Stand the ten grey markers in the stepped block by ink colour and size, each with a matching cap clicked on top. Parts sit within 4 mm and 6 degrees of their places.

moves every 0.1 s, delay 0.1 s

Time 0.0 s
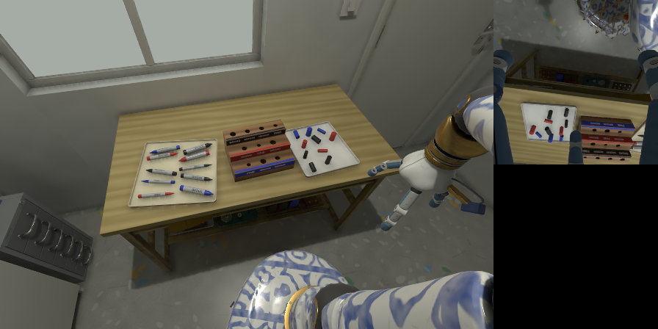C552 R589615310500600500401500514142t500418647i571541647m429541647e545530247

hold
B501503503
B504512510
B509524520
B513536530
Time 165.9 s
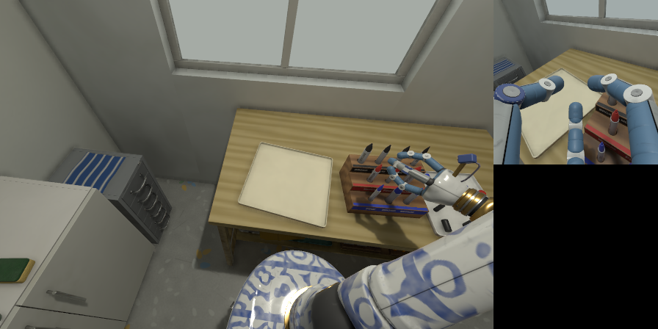C552 R602619340444525579575557534032t500476647i521512647m479512647e584543273

R494498509491489487500
R493498510490489487500
R493499510490488487500
R493499510490489487500
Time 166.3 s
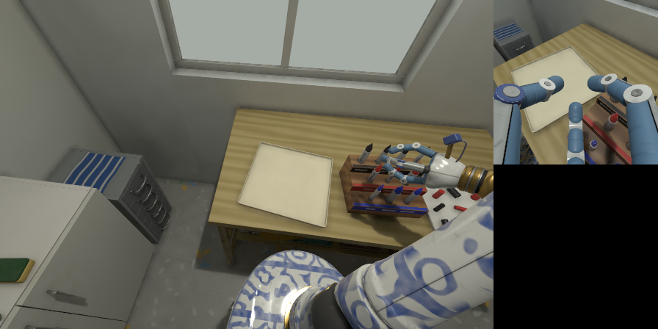C552 R599619344438549562578547541032t500476647i521512647m479512647e579541275

R493498510490489487500
R493498510489489486500
R493499510489489487500
R492499510490489487500
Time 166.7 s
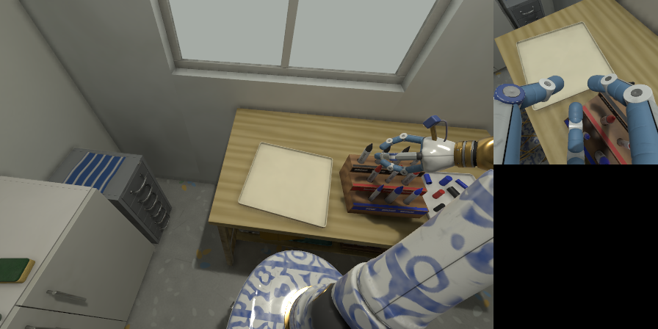C552 R596619347441566545579539547032t500476647i521512647m479512647e574540279

R492499510490489487500
R492498510491489486500
R493499510491488486500
R493499510492488486500
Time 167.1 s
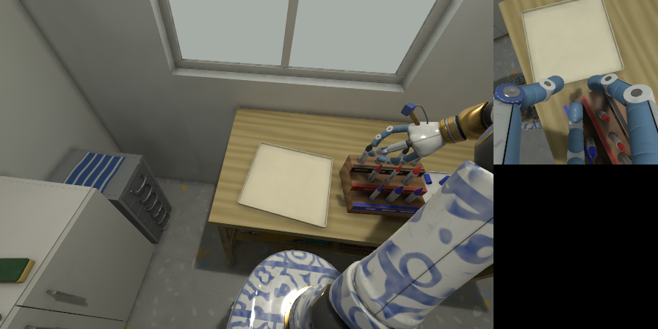C552 R593619351450584523577530556032t500476647i521512647m479512647e570540283

R492500510492488486500
R491499509493488486500
R491499509494487486500
R492499509496486486500
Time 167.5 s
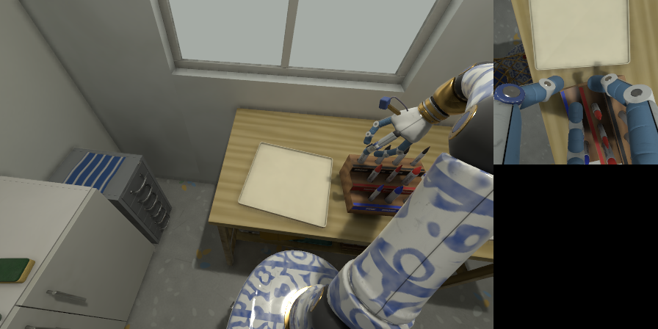C552 R591619354463593508573523565032t500476647i521512647m479512647e566540287

R492499510497486486500
R492500509498486486500
R492500509499486486500
R492502507501487486500
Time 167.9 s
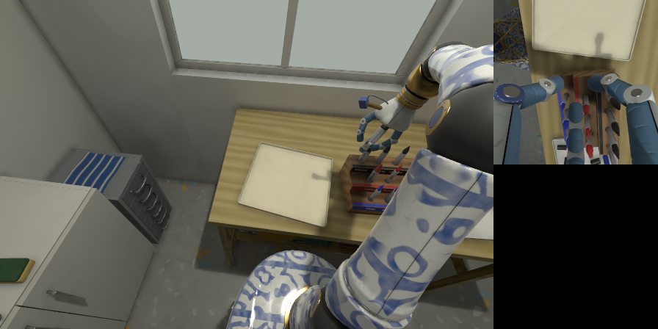C552 R588619359484599498560511579032t500476647i521512647m479512647e561540290

R493504506503488487500
R495504504503490491500
R498503502502494495500
hold
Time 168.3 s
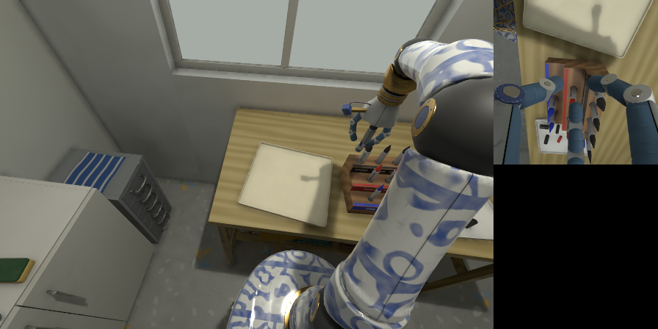C552 R587621360498600500549501587032t500476647i521512647m479512647e557538288

R500501500500499499500
hold
hold
hold
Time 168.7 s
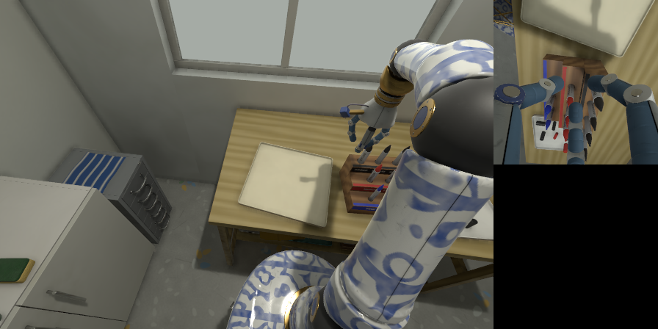C552 R587621360499600500548500588032t500476647i521512647m479512647e557538288

B500496500
B500490500
B500482500
B499475500
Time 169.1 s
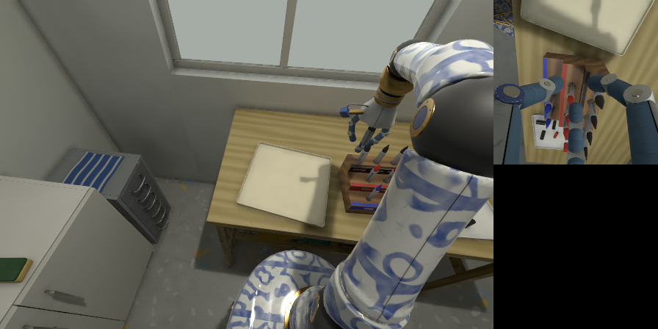C552 R587621360499600500548501588032t500476647i521512647m479512647e557538288

B499468500
B499462500
B499457500
B499451500
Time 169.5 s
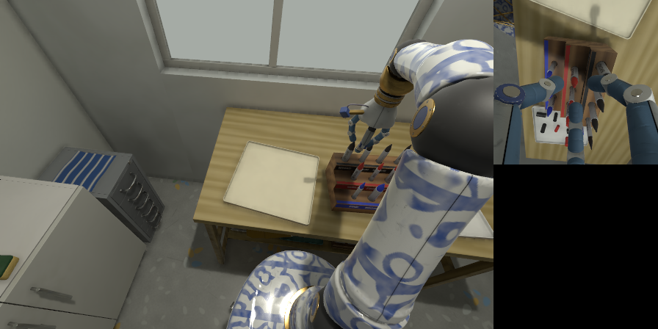C552 R587621360499600500548501588032t500476647i521512647m479512647e557538288

B499447500
B499444499
B498441499
B498440500
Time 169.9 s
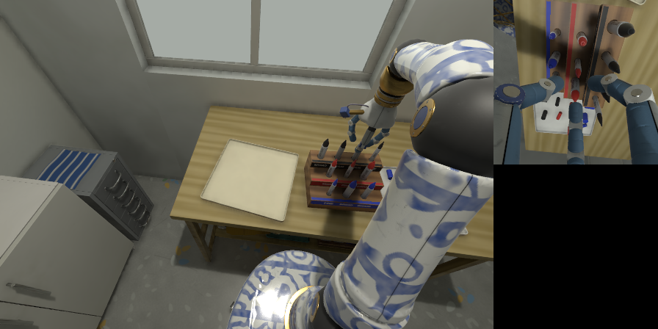C552 R587621360499600500548501588032t500476647i521512647m479512647e554538289

B498440500
B499440500
B499441500
B499443500
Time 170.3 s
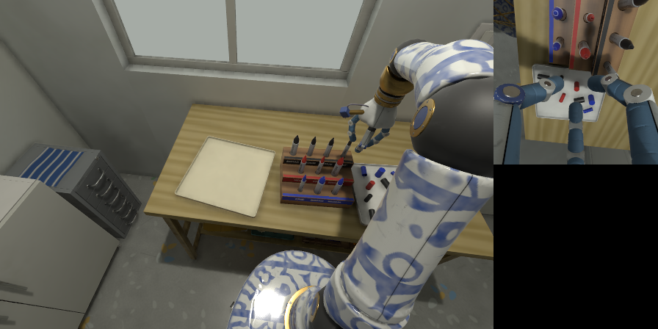C552 R587621360499600500548501588032t500476647i521512647m479512647e557538288

B499447500
B499452500
B499456500
B499461499
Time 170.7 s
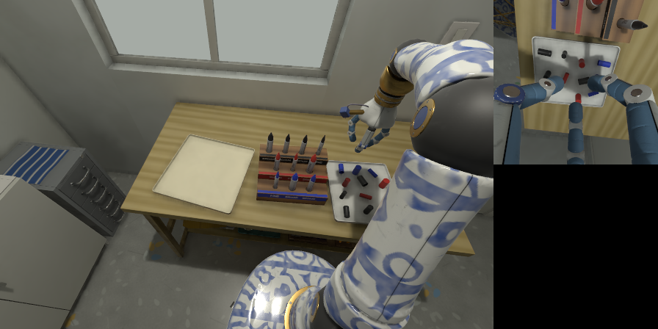C552 R586621360499600500548501588032t500476647i521512647m479512647e557538288

B499467499
B499474500
B499482500
B500489500
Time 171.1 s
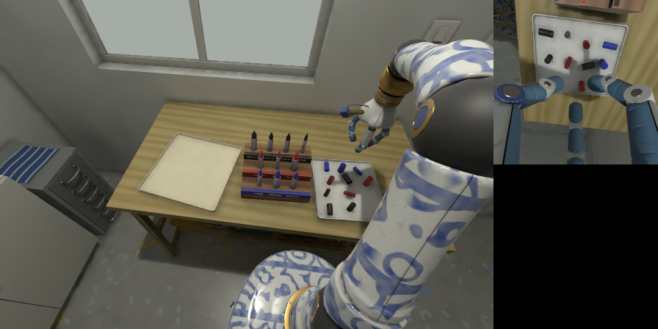C552 R586621360499600500548501588032t500476647i521512647m479512647e557538288

hold
hold
hold
hold
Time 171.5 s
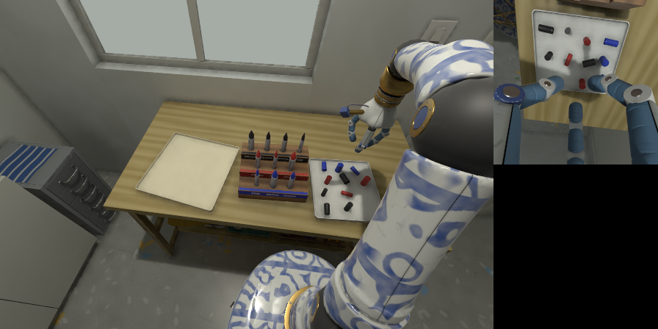C552 R587621360499600500548501588032t500476647i521512647m479512647e557538288

hold
hold
R500499500500502500500t500499500i501500500m499501500
R501499499500505500500t500496500i504502500m496502500
R502500498500511500500
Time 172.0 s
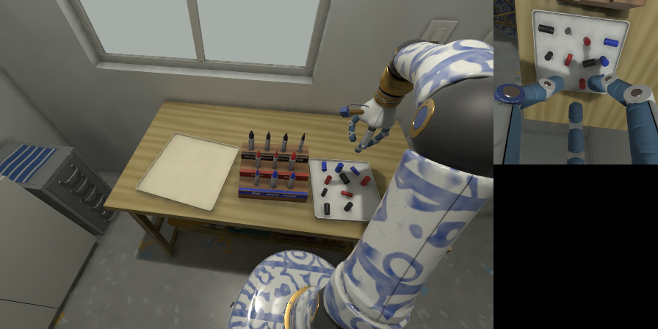C552 R587621360499600500550501587033t500475647i522512647m479512647e557538288

R504502496500515500500
R506507495500518500500
R507515495500519500500
R507525495500520499500
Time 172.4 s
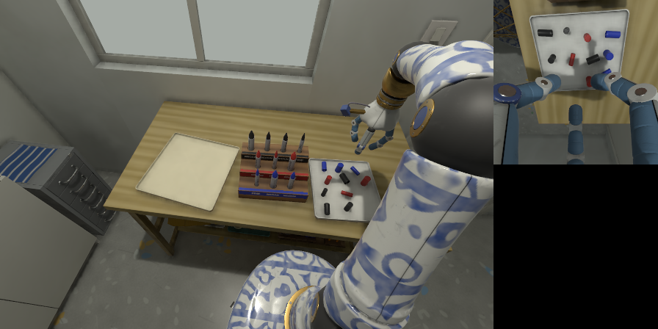C552 R589624359499600500570501572041t500472647i525514647m475514647e557538288

R508534494500520499500
R507540494500520500500
R508543494500520500500
R507544494500519500500
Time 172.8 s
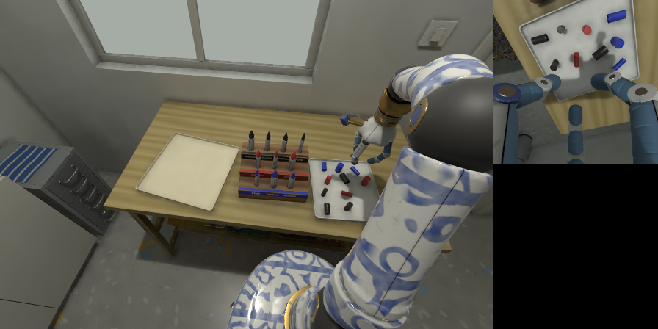C552 R591638356499600500586501551041t500472647i525514647m475514647e558541292

R507543494500519499500
R507543494500519499500
R507543494500519499500
R505539495500519500500
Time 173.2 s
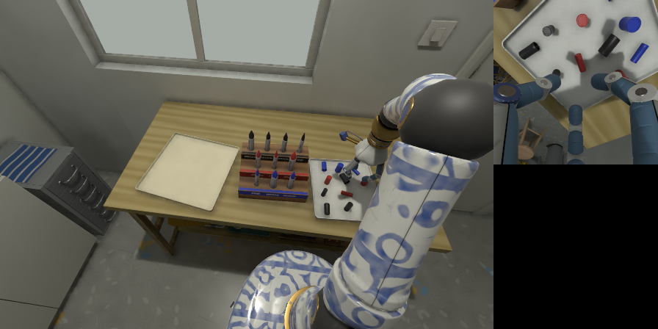C552 R594656354500600500597500526041t500472647i525514647m475514647e561546300

R504532497500517500500
R502523498500513500500
R501514499500507500500
R500506500
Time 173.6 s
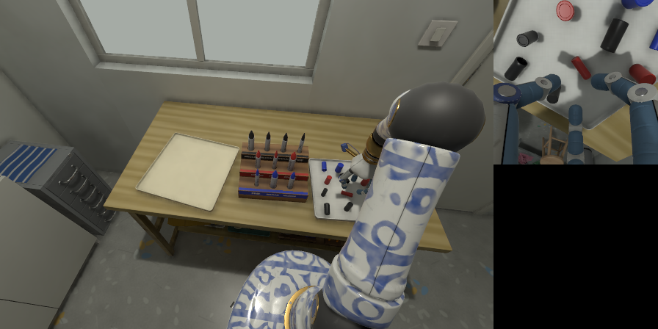C552 R596668353500600499600500504041t500472647i525514647m475514647e562550305

hold
hold
hold
R500507500500501500500
R500515499
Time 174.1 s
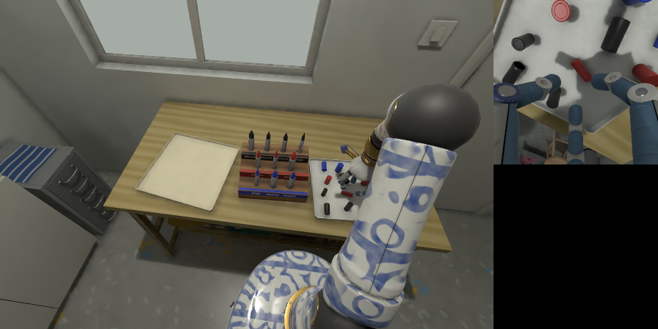C552 R596669353500600500600500503041t500472647i525514647m475514647e562551306

R501519499500501500500
R501520500501501500500
R500519500
R500516500
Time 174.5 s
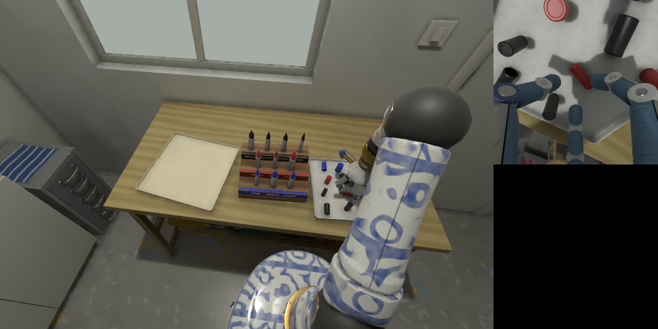C552 R596677353500600500600500502041t500472647i525514647m475514647e565555309

R500514500
R500512500
R500507500
R500502499
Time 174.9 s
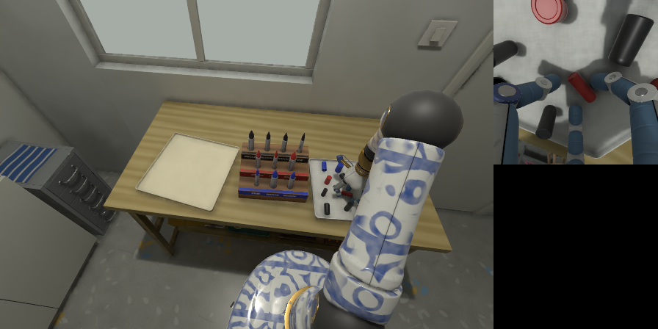C552 R596683353500600500600500502041t500472647i525514647m475514647e566557311

hold
hold
R500500500i499500500
Rt500503500i497499500m502499500
Rt500505500i495498500m504498500
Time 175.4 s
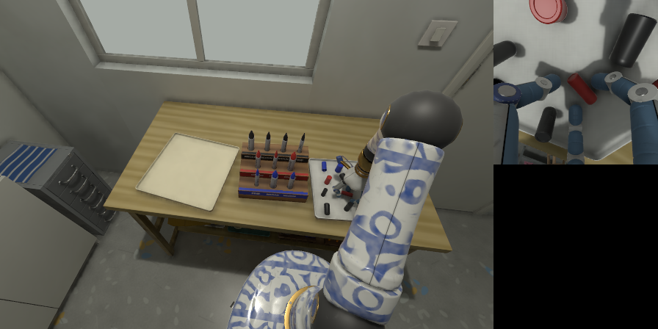C552 R596683353500600500600500502040t500473647i525514647m476514647e566557311

Rt500505500m504498500
Rt500505500i495497500m504498500
Rt500505500i495497500m504498500
Rt500505500i495497500m504498500
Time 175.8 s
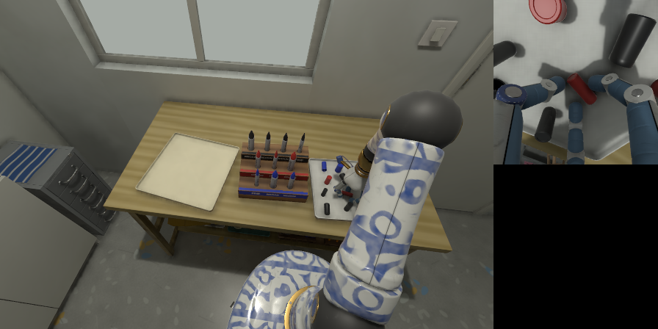C552 R596683353500600500600500502029t500479647i521512647m480511647e566557311

Rt500505500i495497499m504498500
Rt500505500i494497499m504497500
R500500500t500505500i495497500m504497500
Rt500499500i499499500m505497500
